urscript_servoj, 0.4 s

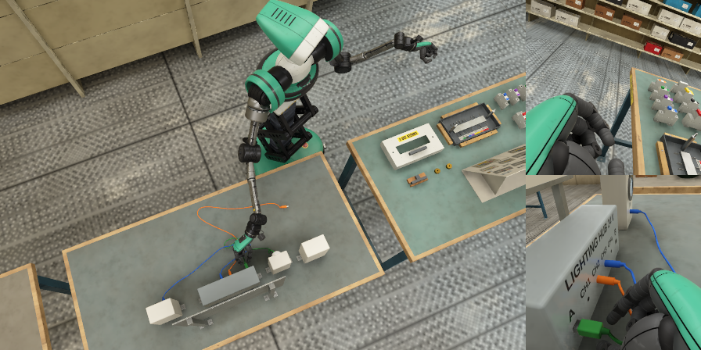R joints 22 37 23 58 -20 -54 108, 460 -773 45, 56 -35 -75, -44 -89 9, 9, tips 14 30 124, 15 64 125, 7 43 71, -10 41 64, -22 40 57. L joints 10 22 42 120 8 -76 73, 442 590 254, 82 1 -58, 0 -100 -2, 6, tips 18 -32 106, 18 -62 108, 6 -43 74, -10 -40 66, -22 -39 60. Torso joints 324. Base. Camera 755 -925 1948, -27 25 -93, 71 71 -1
servoj([0.3893, 0.6509, 0.3935, 1.0198, -0.3570, -0.9454, 1.8772]) # right
rq_move(232) # right
set_thumb([0.014, 0.030, 0.124]) # right
set_index([0.015, 0.064, 0.125]) # right
set_middle([0.007, 0.043, 0.071]) # right
set_ring([-0.010, 0.041, 0.064]) # right
set_little([-0.022, 0.040, 0.057]) # right
servoj([0.1701, 0.3788, 0.7399, 2.0879, 0.1338, -1.3184, 1.2737]) # left
rq_move(238) # left
set_thumb([0.018, -0.032, 0.106]) # left
set_index([0.018, -0.062, 0.108]) # left
set_middle([0.006, -0.043, 0.074]) # left
set_ring([-0.010, -0.040, 0.066]) # left
set_little([-0.022, -0.039, 0.060]) # left
set_torso([0.324])
set_base([0.000, 0.000, 0.0000])

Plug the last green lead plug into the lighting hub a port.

servoj([0.3843, 0.6504, 0.3977, 1.0264, -0.3532, -0.9465, 1.8738]) # right
rq_move(242) # right
set_thumb([0.015, 0.034, 0.124]) # right
set_index([0.015, 0.061, 0.125]) # right
set_middle([0.006, 0.043, 0.074]) # right
set_ring([-0.010, 0.041, 0.066]) # right
set_little([-0.021, 0.039, 0.059]) # right
servoj([0.1698, 0.3787, 0.7407, 2.0890, 0.1342, -1.3187, 1.2736]) # left
set_thumb([0.018, -0.031, 0.106]) # left
set_index([0.018, -0.063, 0.107]) # left
set_middle([0.007, -0.044, 0.074]) # left
set_little([-0.021, -0.039, 0.059]) # left
set_base([0.000, 0.000, 0.0001])
